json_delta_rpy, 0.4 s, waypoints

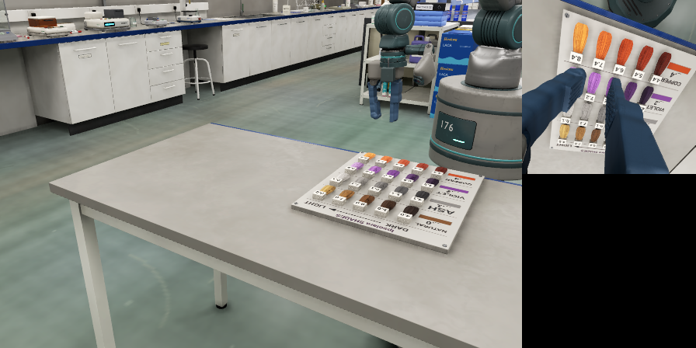R 461 42 157, -4 8 -100, -51 86 9, 31. Base. Camera 1277 928 478, -40 -83 -39, -90 43 0

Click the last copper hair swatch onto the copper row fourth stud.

{"arm": {"position": {"x": 0.3, "y": -0.3, "z": 18.8}, "rotation": {"roll": -0.2, "pitch": 0.0, "yaw": 0.1}}}
